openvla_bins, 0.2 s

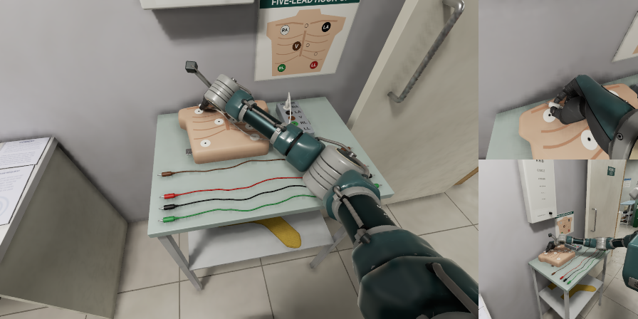R -118 -185 762, -56 31 77, 41 -71 58, 1, tips 17 35 124, 16 57 125, 7 44 71, -10 41 63, -21 39 57. Base. Head -10 50. Camera 529, 0 -64 -77

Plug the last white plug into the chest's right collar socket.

128 128 128 128 128 128 0 128 129 128 128 128 128 128 128 126 128 128 127 129 129 127 128 128 128 128 128
